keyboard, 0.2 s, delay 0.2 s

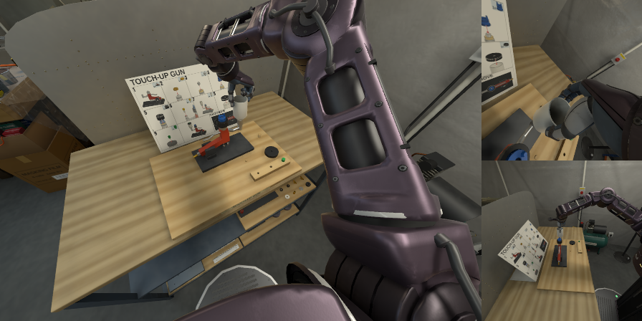R -2 297 515, 0 100 0, 78 0 63, 51, tips 13 7 105, 21 70 105, 5 71 105, -8 33 52, -18 33 47. Base. Camera 1380, 0 77 64, 100 0 0

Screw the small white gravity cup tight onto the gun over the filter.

> s1 q2 z4 index -1 0 0
